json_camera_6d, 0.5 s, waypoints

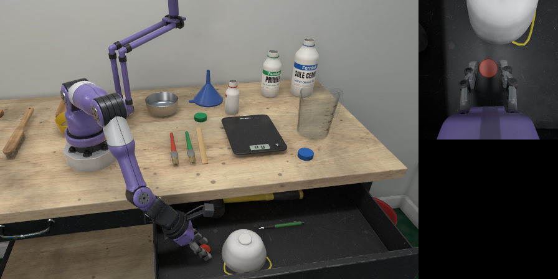R -13 289 909, 55 63 55, 20 55 -81, 38. Camera 1513, 0 -83 -55
{"arm": {"position": [-0.013, 0.289, 0.909], "rotation": [0.813, -0.555, -0.174, 0.198, 0.546, -0.814], "gripper": 0.038}}

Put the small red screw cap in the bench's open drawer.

{"arm": {"position": [-0.014, 0.280, 0.904], "rotation": [0.813, -0.555, -0.175, 0.198, 0.546, -0.814], "gripper": 0.051}}
